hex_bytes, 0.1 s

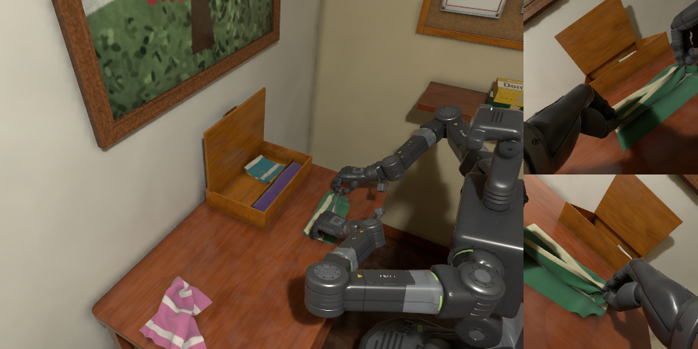R 291 948 1092, -36 93 11, -88 -37 29, 0, tips 15 38 124, 21 50 126, 4 48 125, -12 47 122, -28 49 110. L 207 944 894, -23 91 36, 72 40 -57, 0, tips 15 -35 124, 21 -47 124, 4 -45 125, -13 -47 121, -28 -49 109. Camera 982, 0 62 78, 100 0 0

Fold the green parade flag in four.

7F18607CF8447EC808FFF8008008008008008008008008008008008008008008007F97807C77B28047F3FFF800800800800800800800800800800800800800800800
